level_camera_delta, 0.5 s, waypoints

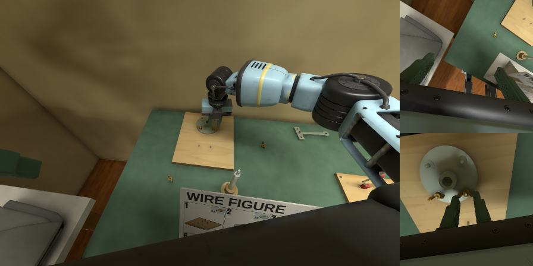R 62 479 423, -1 100 0, 100 1 -2, 25. L -249 151 59, -5 97 25, 98 1 17, 110. Base. Head -10 52. Camera 531, 0 79 62, 100 0 0

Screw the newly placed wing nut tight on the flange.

R500505500501418500500 L500500500 B500500500
